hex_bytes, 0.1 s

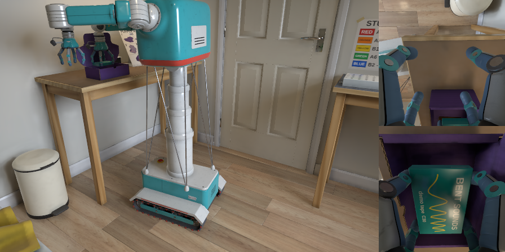R -536 243 1625, -1 100 2, -16 -2 99, 95, tips 0 -56 124, 53 0 124, 0 52 124, -57 0 124. L -635 210 1425, -1 100 0, -99 -1 -16, 90, tips 0 51 123, 51 0 123, 0 -52 123, -52 0 123. Base. Camera 1133, 0 38 92, 100 0 0

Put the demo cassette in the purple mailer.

8017FA8D88008008005D280080080080080080080080080080080080080080080080080080048E800800800800800800800800800800800800800800800
